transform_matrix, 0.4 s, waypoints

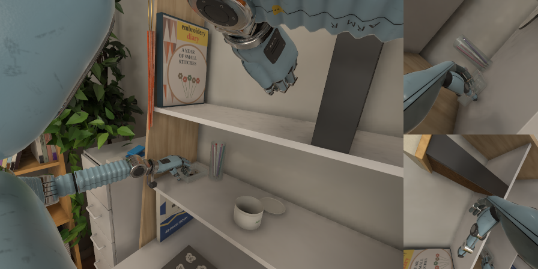R 461 10 523, 51 86 6, 79 -45 -42, 108, tips 16 23 126, 25 155 127, 7 155 127, -11 156 122, -28 156 103. L 625 386 27, 40 9 -91, -90 20 -38, 20, tips 16 -71 128, 25 -107 127, 6 -108 127, -11 -109 123, -27 -112 106. Camera 67 -189 478, 73 62 -29, 66 -75 6
right matrix: 0.338 0.789 0.513 0.461 -0.262 -0.445 0.856 0.010 0.904 -0.424 0.056 0.523; gripper: 0.108; thumb: 0.016 0.023 0.126; index: 0.025 0.155 0.127; middle: 0.007 0.155 0.127; ring: -0.011 0.156 0.122; little: -0.028 0.156 0.103
left matrix: -0.147 -0.903 0.403 0.625 -0.977 0.197 0.085 0.386 -0.156 -0.381 -0.911 0.027; gripper: 0.020; thumb: 0.016 -0.071 0.128; index: 0.025 -0.107 0.127; middle: 0.006 -0.108 0.127; ring: -0.011 -0.109 0.123; little: -0.027 -0.112 0.106

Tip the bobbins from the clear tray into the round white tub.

right matrix: 0.338 0.789 0.514 0.461 -0.262 -0.445 0.856 0.010 0.904 -0.424 0.056 0.523
left matrix: -0.147 -0.904 0.403 0.624 -0.977 0.197 0.086 0.387 -0.157 -0.381 -0.911 0.028; gripper: 0.000; thumb: 0.021 -0.098 0.118; index: 0.023 -0.088 0.121; middle: 0.005 -0.089 0.119; ring: -0.011 -0.109 0.122
